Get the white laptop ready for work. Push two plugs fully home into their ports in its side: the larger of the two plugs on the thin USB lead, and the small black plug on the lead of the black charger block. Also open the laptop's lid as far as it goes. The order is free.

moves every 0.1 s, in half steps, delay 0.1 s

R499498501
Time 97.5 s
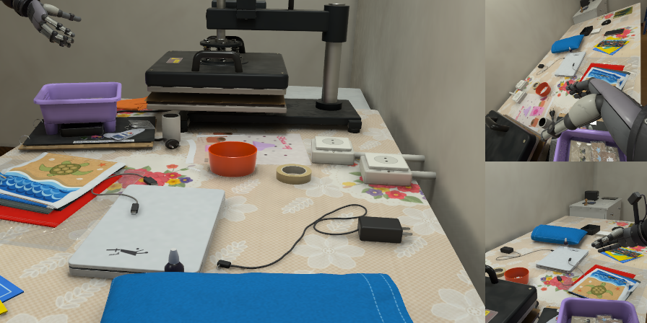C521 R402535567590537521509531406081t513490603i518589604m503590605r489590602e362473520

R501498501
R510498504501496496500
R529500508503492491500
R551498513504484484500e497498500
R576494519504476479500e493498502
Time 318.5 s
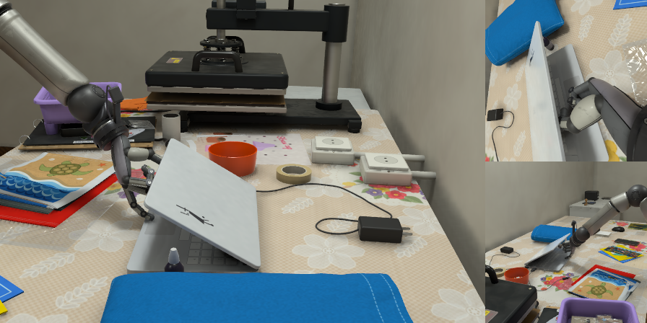C521 R472587457595531501476574437000t511527589i516533557m505537562r483604594e378511476

R502494507524504504500
R500496506
hold
hold
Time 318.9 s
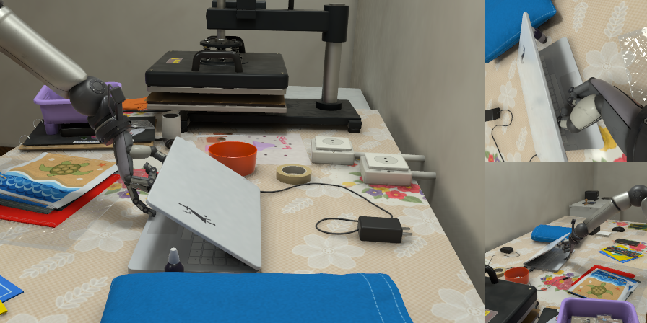C521 R473586458594533503473581448000t511528589i516533557m505537562r480604594e376512470

hold
Ri501499500r508504500
R496498502r515501502
R489498500r517498503e498492517
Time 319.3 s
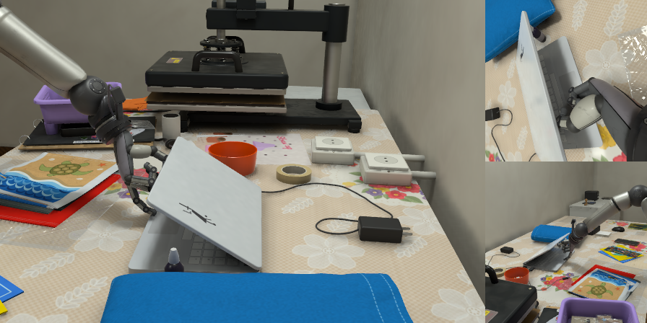C521 R473586458594533503473582449000t512527589i516532557m505537562r481604594e376512470

R476494499r511501500e492482529
R462490500497500500500r498504498
R452486498r492505497e474466539
R460488498r491502498e480474530
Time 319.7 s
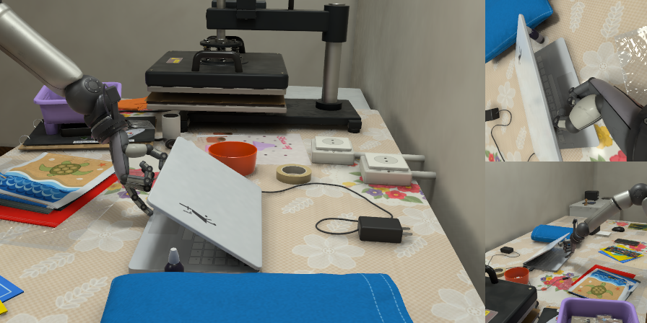C521 R469586458594533503473582449000t514524590i517532557m505537562r495608594e374508475

hold
hold
hold
hold
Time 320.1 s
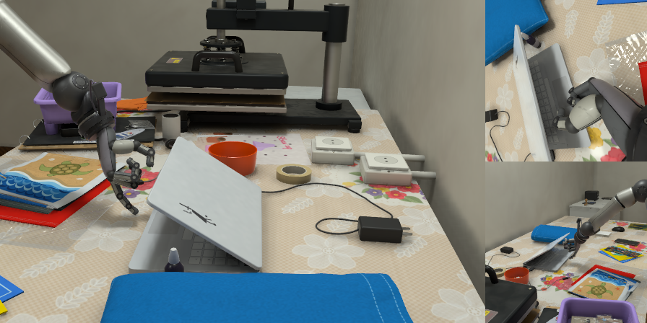C521 R465585458594533503473581449000t514524590i517532557m505537562r488609593e373506478

R483492500
R470486499501500499500e479482510
R472486498e481482512
Re487490507
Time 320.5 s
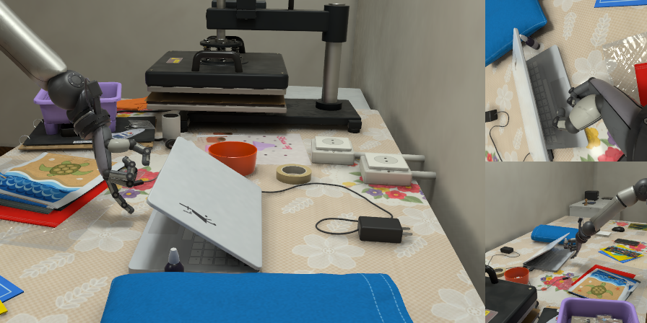C521 R463584458594533503473582449000t514524590i517532557m505537562r488609593e371504478

R492496500
hold
hold
hold
Rt500499501i500500504
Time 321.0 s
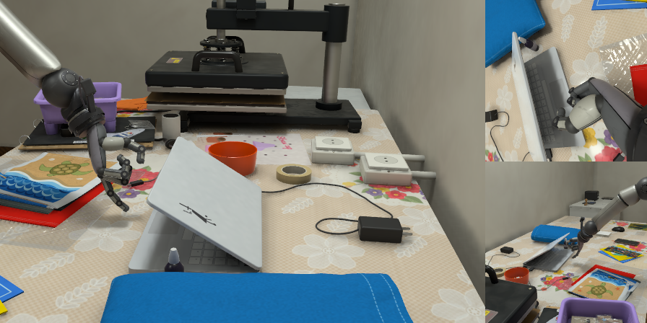C521 R461583457594533503473582449000t514524590i517532557m505537562r488609593e370503479

Rt499490509i501507524m500503511r500501500
Rt498471513i501538542m499523530r500501499
Rt498455504i500570530m499555532r501501497
Rt499456490i500567509m499567516r502501495
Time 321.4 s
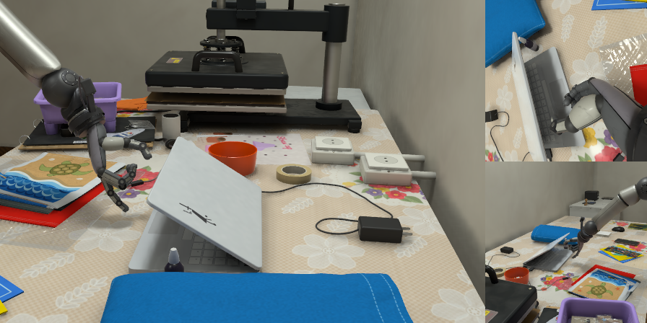C521 R461583458594533503473582449030t513506602i517550593m504547585r488610592e369503479

R499498501t498472487i501542492m500548500
Rt500487490i500518491m500526492
hold
Rt501498497
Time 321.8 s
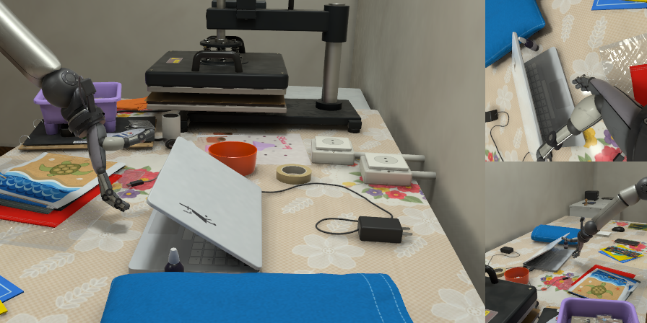C521 R461583458594533503473582449081t512470591i518608591m503608592r490611588e369503479

hold
Re498502482
Re495504468
R497496500492496500500t500506506i500492507m500492507r500492507
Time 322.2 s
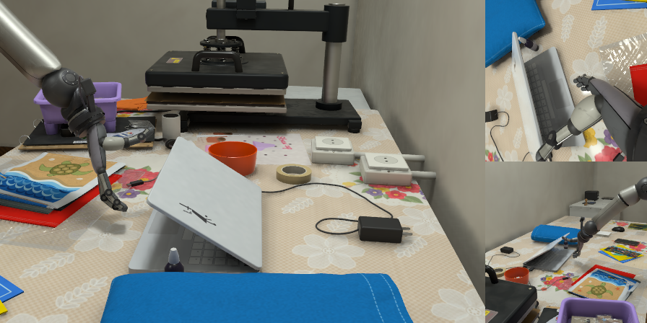C521 R461583458594533503473582449081t513469589i517610590m503610591r490611588e369503479

R496492499479488502500t500512509i500488509m500488509r500488509
R491484497460480501500i500489509m500488509r500488509
R489480497445472503500t500507505i500488508m500488508r500488508e508492593
R484478496432466505500t500504502i500488507m500489506r500488506e500492558
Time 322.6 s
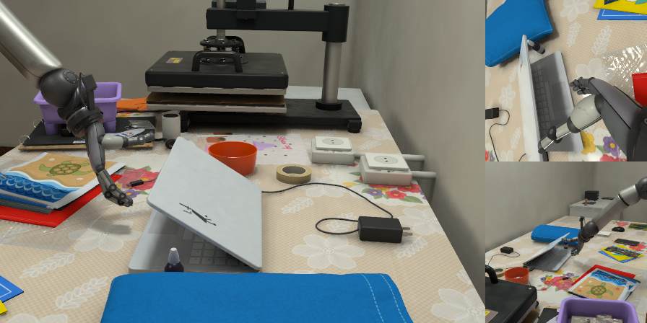C521 R461582457594534505477574437081t513479597i517599599m503599600r490599597e369503481

R484476496428462503500t500503501i500486505m500488504r500488504e492494517
R487474493425460503500t500504502i500486503m500488502r500488502
R487470496425458501500t500506504m500490501r500488501
R489470497424458502500t500507504i500488500m500487500r500488500
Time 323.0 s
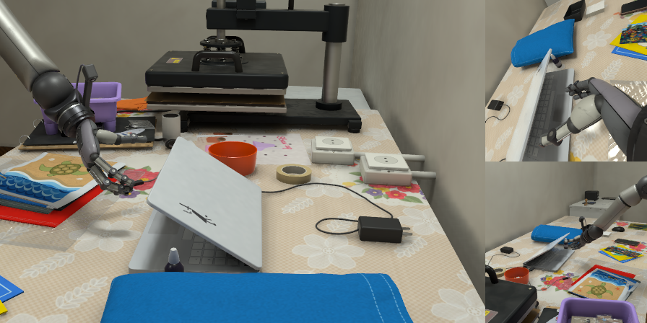C521 R458578456591539509490544411081t513484600i517581605m504584605r490584602e369501488

R487470499424460502500t500508503i500488500m500488500r500489500
R489474497425460503500t500513502i500488500m500488500r500489500
R491476497425460503500i500495500m500495500r500495500
R496480496425460503500t500513500i500497500m500495500r500495500e512506517
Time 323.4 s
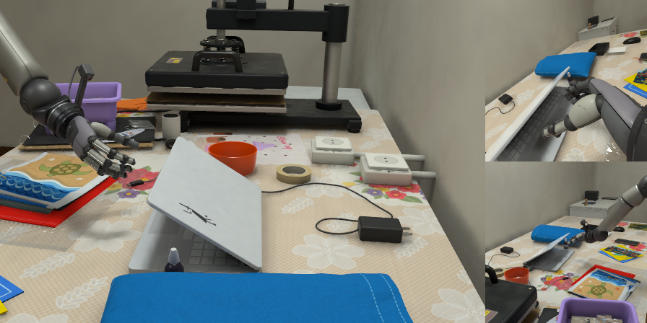C521 R457574455588545512511504401060t513496605i517568605m504570605r490569602e367501487

R503484494424460502500t500512500e527516539
R508488497424460502500t500512500e537524543
R514492497425460503500t501514499i500491499m500495499e539528534
R515496495425460503500t500502500i500499500m500499500e540530522
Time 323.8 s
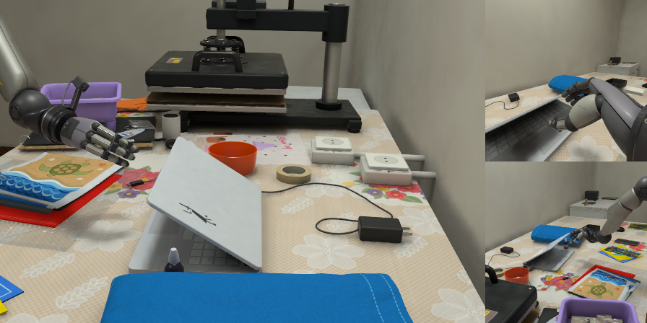C521 R457572454585553510534460415040t513513604i517564605m504565605r490566602e372503493

R517496494425460503500t500511498i500494499m500497499e541532514
R517498494426460502500t499498500i500504500m500502500e541536512
R518496495426460502500
R517498494425460503500t500495501
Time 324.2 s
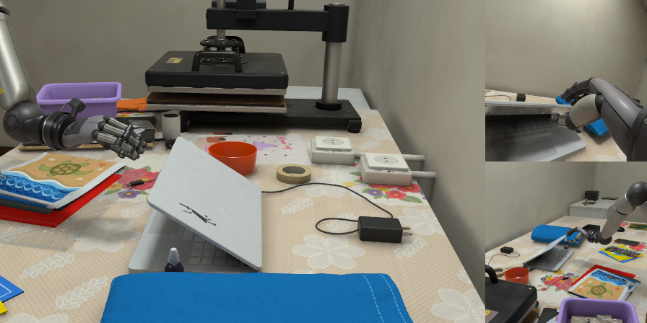C521 R460572453582557506549435442034t513517604i517563605m504564605r490566602e376507495

R517496494425460503500
R515498495432464502500
R513498495443470502500
R508498497458478501500
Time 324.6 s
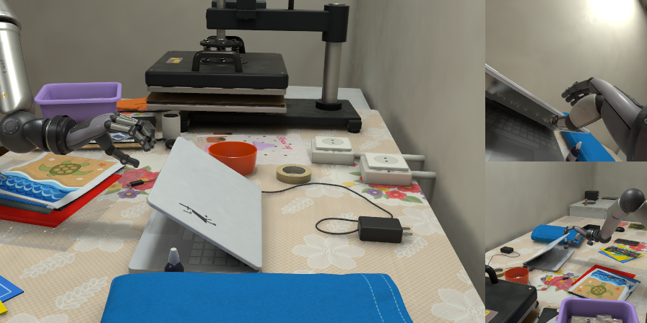C521 R463572452580560500559421482040t513513605i517566605m504566605r490566602e382513496

hold
R501498501
hold
hold
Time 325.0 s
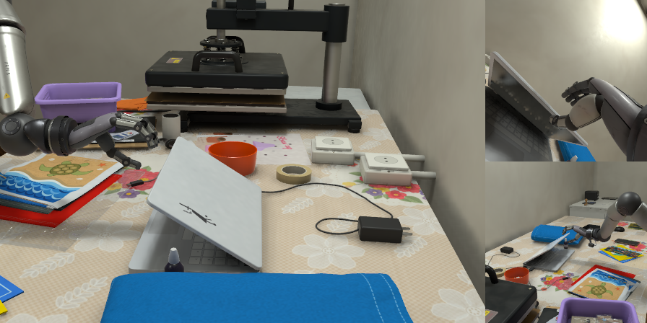C521 R464572451580560497560420498040t513513605i517566605m504566605r490566602e385516497

hold
R514508500t500506500i500495501m500496501r500495500
R531518499
R545528499t500506500i500495500m500495500r500495500
R551532499t500501500m500499500r500496500
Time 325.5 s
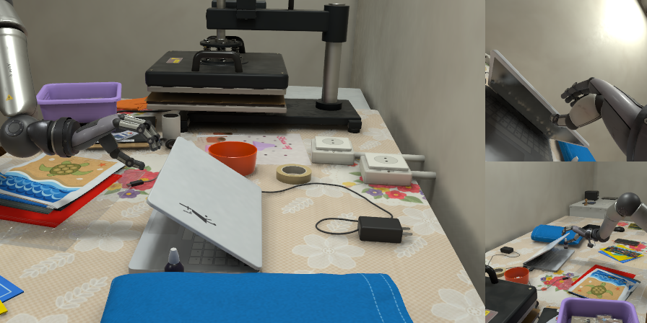C521 R466573451580560497560420498033t513517605i517562606m504563606r490563602e386517496

R548530499t501513497i500491498m500495499
R544528500t500502500i500498500m500497500
R530518501t501512497i500493499m500496499
R516510501t499495501i500503501m500499500
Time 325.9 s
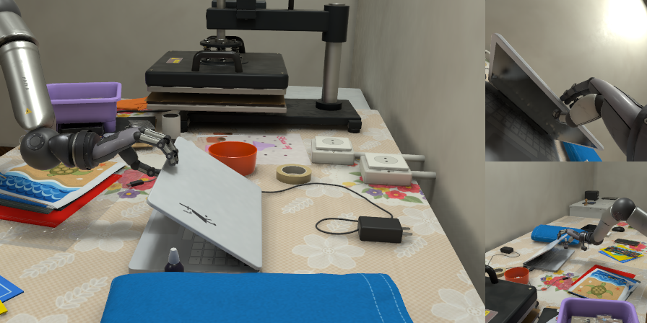C521 R474578451580560497560420498019t513525603i517555605m504559605r490559602e390523494

hold
hold
hold
Rt500504500i500495500m500496500r500495500
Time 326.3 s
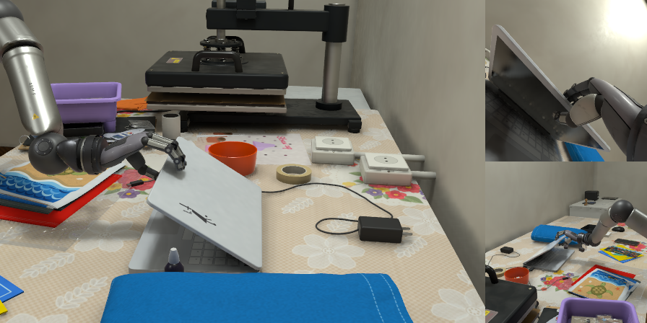C521 R476580450580560497560420498024t512521604i517558606m504558605r490559602e391525493

Ri500494500
Rt500505500i500494500m500495500r500494500
Rt500504500i500494500m500495500r500494500
Rt500504500i500494500m500495500r500494500
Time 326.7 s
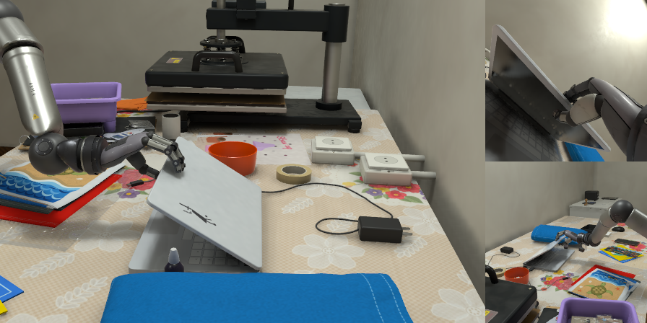C521 R476580451580560497560420498016t512525604i517553606m504554605r490554602e391525493

Rt500504500i500493500m500495500r500494500
Rt500504500i500498499m500495500r500494500
Rt500504500m499500500r500499499
Rt500504500m500501500
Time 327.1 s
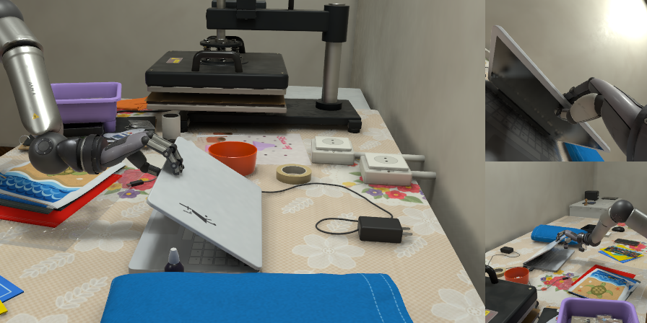C521 R476579451580560497560420498006t513529604i517548606m504549606r490548603e391524493

hold
Rt501508497i500493498m500495498r500498499
Rt502516493i500488496m500491497r500497499
Rt503522489i499484494m500490496r500496498
Rm501491496r501496498
Rm501491496
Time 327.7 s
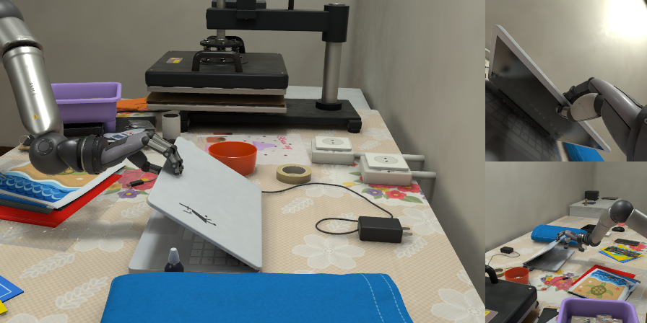C521 R476580451580560497560420498001t513533604i517547605m503548605r489548602e391525493

Rt503522490
Rr500497499
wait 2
R483498500
R468498502
R452498504
R446498504
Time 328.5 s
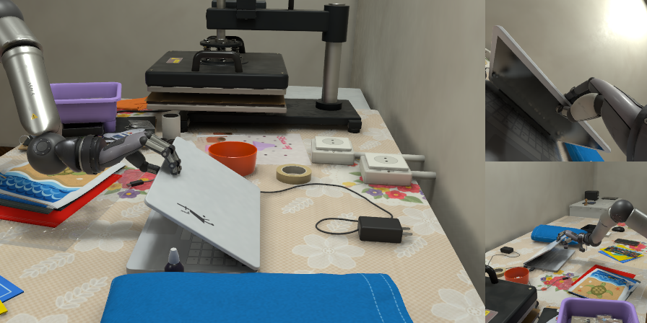C521 R474580451580560497560420498001t512533604i516547605m503548606r489548602e391524493

R444498504i501484493
R444498504
R444498504
R444500504t500523489i493486494r500499500
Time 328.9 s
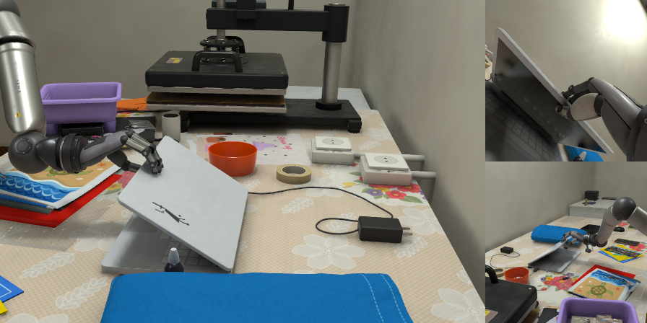C521 R465579451580560497560420498001t515532604i524546605m503546605r490547601e388520495

R444500504
R445500503
R446500504
R449498504
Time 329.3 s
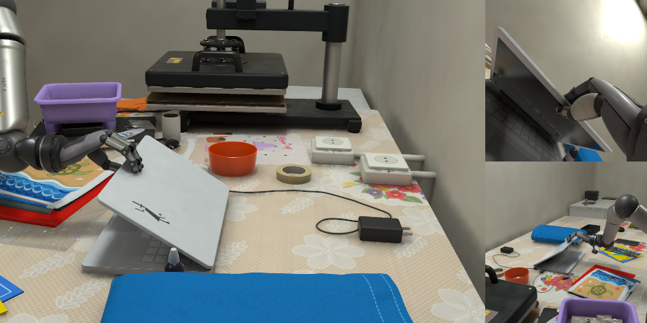C521 R457580452580560497560420498001t512533604i515547605m503547606r489548602e386518496

R463498504i502484493m501491495r501497499
hold
hold
hold
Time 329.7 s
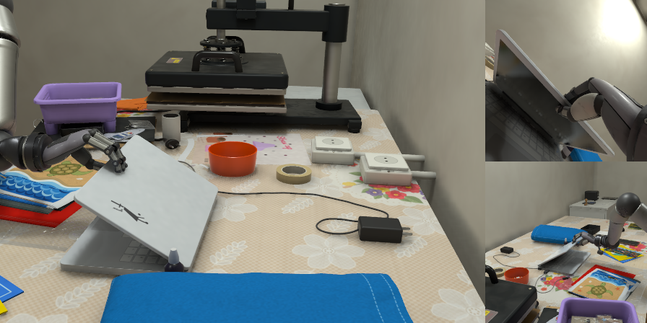C521 R452580452580560497560420498001t513533604i516547605m503547605r490547602e386517496

hold
Rt501512495i500492497m500496498r500499500
Rt499500500i499500500m500499500r499500500
Rt500498500i500501500m500501500r500502500
Rt500497500i500502500m500502500r500503500
Rt500497500i500503500m500504500r500504500
Rt500497500i500503500r500503500
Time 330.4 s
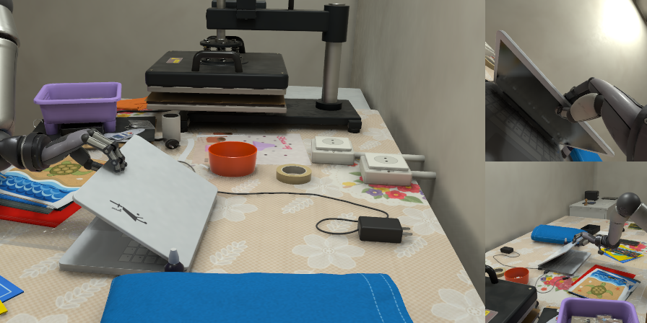C521 R451580452580560497560420498006t512531604i516550606m503549606r490549602e386517496

Rm500502500
Rt500498500
Ri501500499
Rr500501500
hold
Ri501500500
R489492500
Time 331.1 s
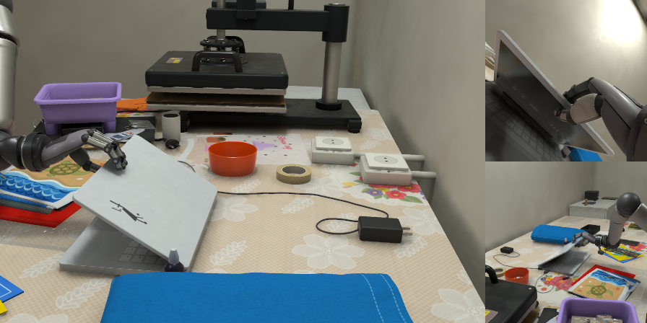C521 R451580452580560497560420498012t512527604i517552605m503552606r490553602e385517496

R472480501
R453470497499500501500
R437468488500502506500t500499500
R433486469500506511500
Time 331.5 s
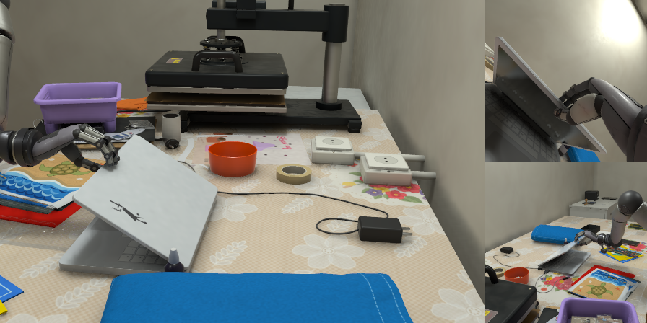C521 R447577452580560497560420498012t512527604i518552605m503552606r490553602e384515497

R436518442502510521500
R450552422502512524500
R467578413502510518500
R484592416500508511500
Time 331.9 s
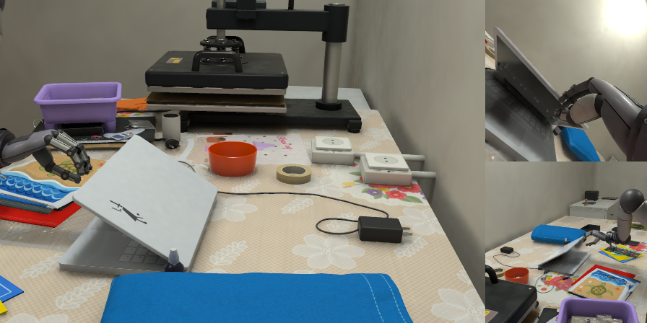C521 R438580443573568494568427494013t512526604i518552605m503552606r490553602e383514495

R502594422500504506500
R521580437
R541554456
R554532474
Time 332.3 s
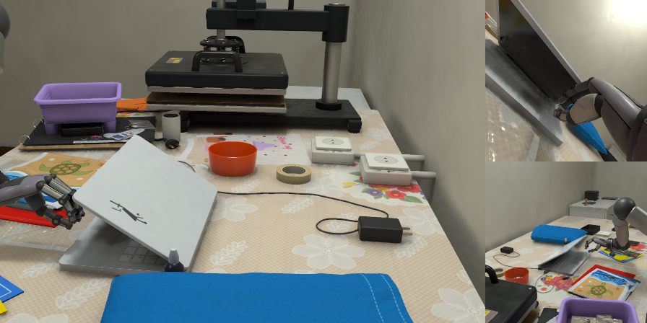C521 R438595431570571493570429493013t512526604i518552605m503552606r490553602e389523482

R559514487
R548506493
R530502498
R514500500
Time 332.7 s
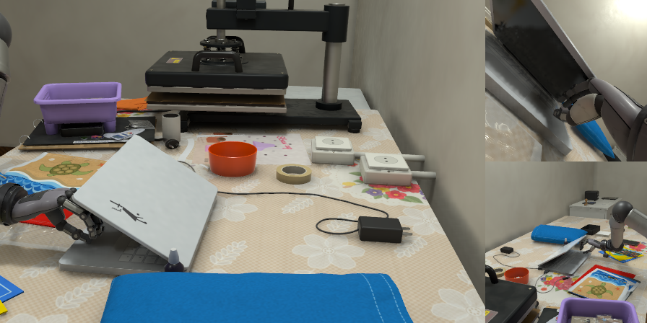C521 R447598428570571493570429493013t512526604i518552605m503552606r490553602e391528478

hold
hold
hold
hold
R514500500
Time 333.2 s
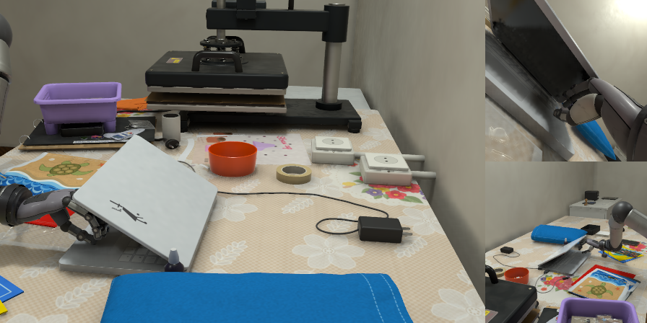C521 R448598428570571493570429492013t512526604i518552605m503552606r490553602e391528478

R527504498
R534508499500502500500
R532510498
R523514499
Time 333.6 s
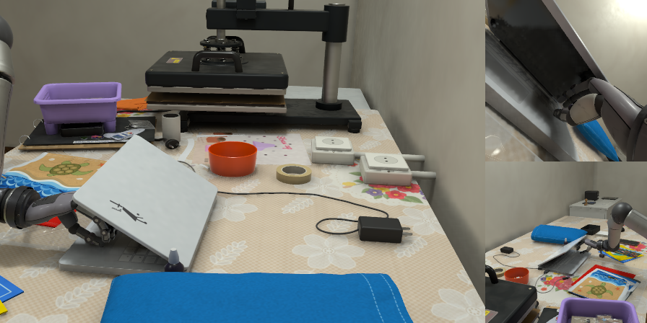C521 R452599428570571492570429492013t512526604i518552605m503552606r490553602e392529477

R513516501
R506512500
hold
hold
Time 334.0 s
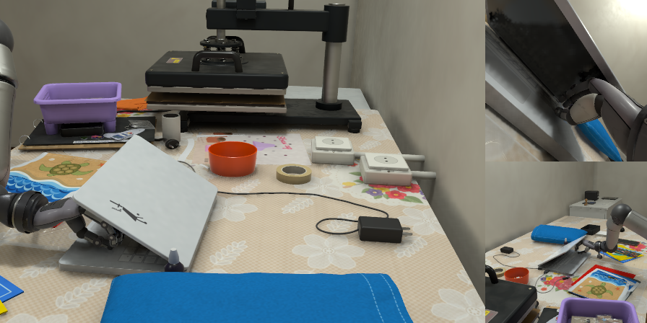C521 R454601428570571492570429492009t513531603i518552605m503552606r490553602e393531476

Rt500494502
hold
Rt500492502
R501504501t500491502
R501508501t500490502
R500512503t499489503
R500514503t499488503
R501514501t499487503
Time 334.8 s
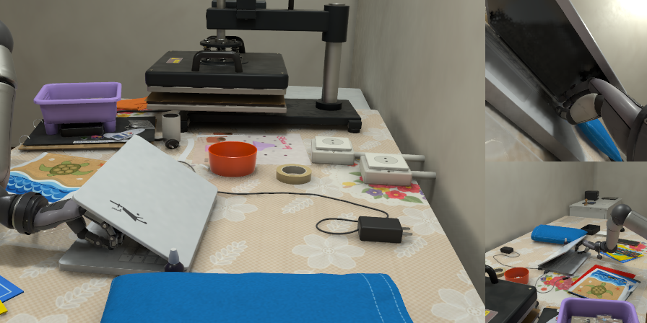C521 R454601428571570492570429492007t513532603i518552605m503552606r490553602e393531476

Rt500485503
Rt500483503
Rt500482503
Rt500480503
Rt500479504
Rt500478504
Rt500472503i500504500m500504499r500504500
R506512500500500503500t501461500i500513500m500513499r500513500
R511510500t502449496i500521500m500521500r500519500
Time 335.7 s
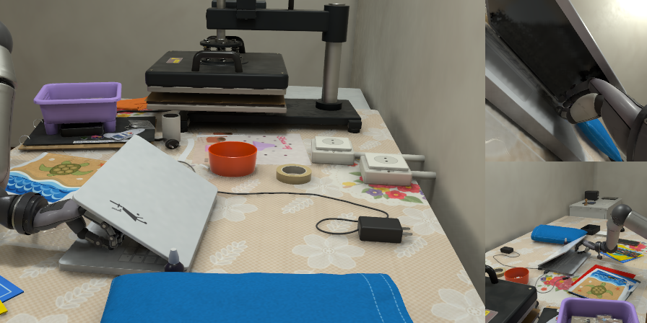C521 R454601428571570492570429492010t513531603i518554605m503554605r490555602e393532476

R511512500t502437489i500525500m500525500r500524500
R514514500t504432482i500523500m500530500r500523500
R516514501t504428474i500526493m500541491r500525495
R517516500t506427465i500525487m501546479r500527488
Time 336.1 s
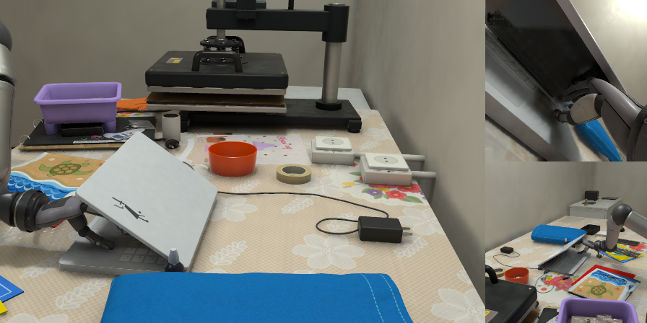C521 R455599427571570492569428492040t513524605i518581606m503572607r490580603e393531476

R517520500t503429457i500522485m501541471r500520489
R517522500t504432456i500514488m501534471r500512492
R516522501500500506500t506435455i500507494m500525476r500508494
R513524498t506440456r500505496
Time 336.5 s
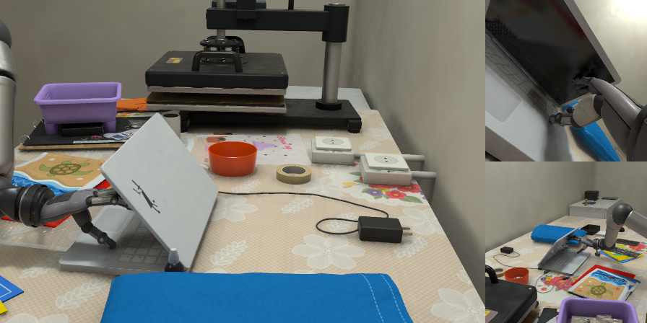C521 R458597428572569492569428492081t512511605i518608592m504610589r489606591e392530477

R514526494t510444457m501514489
R513526493t513449457m501512492
R511526491t515453458m501511495
R511526491t516457459m501509497
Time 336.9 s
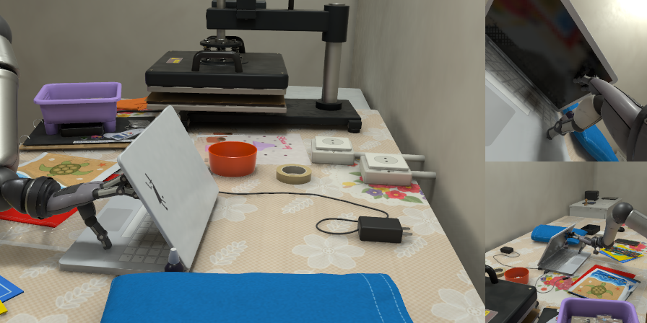C521 R460594428571570492570429492081t506493602i518610590m503616582r489611588e392529478

R511526491t516463462m501508498
R513526493m501506499
R514522494t517480474m500503501
R517520494t517481474m499501502
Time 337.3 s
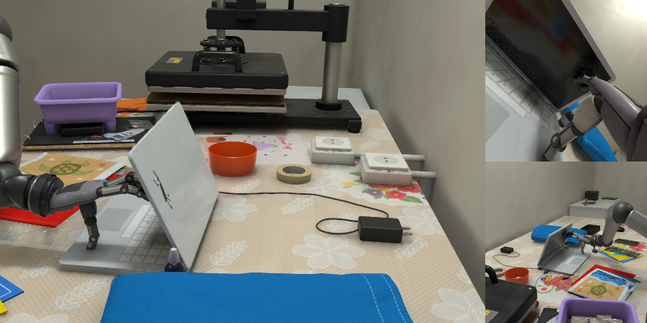C521 R461594427569572492572430493081t506469587i518610590m505620584r489611588e392529478

R520518497m498500503
R523518497t515481475m497499503
R521520498m497499502
R521520498m498500501
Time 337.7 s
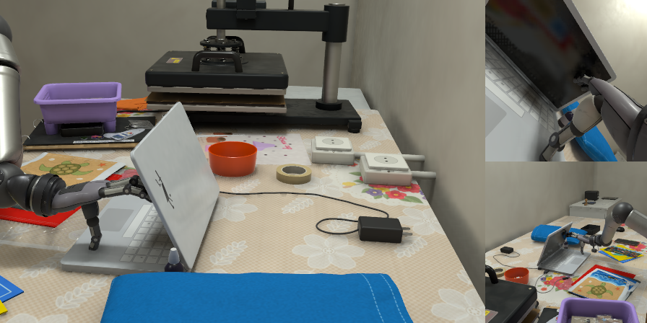C521 R462593427568572492572431493081t510468587i518610590m504614590r489611588e392529478

R521520501t512482476m498500500
R521518501t511482476m499500499
R521518501m499500499
R521518501t510482477m499500499
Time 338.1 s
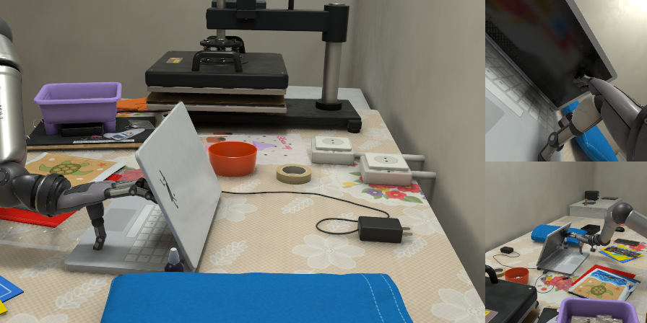C521 R464594426568573492573432493081t511468587i518610590m503613591r489611588e392530478

hold
R516516501t509482478m500499500
hold
Rt507483478
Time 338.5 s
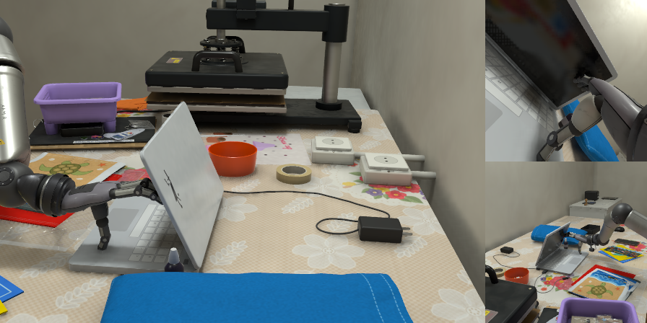C521 R466594426567574492573432493081t513468587i518610590m502612590r489611588e393530478

hold
Rt505483479m501499500
hold
R504516501
R501508501t504483480
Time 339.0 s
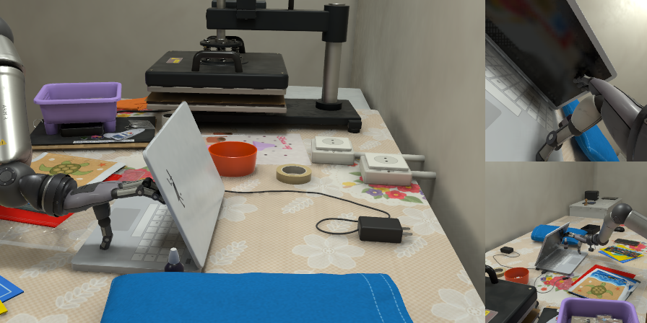C521 R466594426567573492573432493081t513468587i518610590m503610591r489611588e393530478

R496498502
R496496502
Rt503483480
Rt502483481
